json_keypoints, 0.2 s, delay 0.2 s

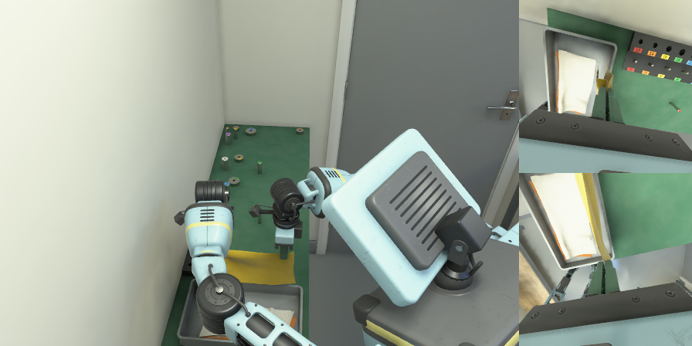R 509 39 200, 0 1 -100, 72 -70 -1, 2. L 639 179 199, 2 -1 -100, 71 -70 2, 3. Base. Camera -141 638 1148, 62 -49 -60, -62 -78 0
{"right": {"points": [508.4, 37.6, 319.8, 500.4, 46.6, 199.8, 516.6, 31.0, 199.7]}, "left": {"points": [636.6, 180.8, 319.0, 646.9, 171.2, 199.3, 630.8, 187.0, 198.8]}, "base": [0.0, 0.0, 0.000]}

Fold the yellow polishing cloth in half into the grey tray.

{"right": {"points": [522.1, 25.8, 296.4, 520.3, 28.9, 175.8, 538.2, 11.7, 177.7]}, "left": {"points": [644.7, 174.1, 295.4, 666.2, 152.9, 178.6, 649.1, 169.8, 174.9]}, "base": [0.2, -0.2, 0.000]}
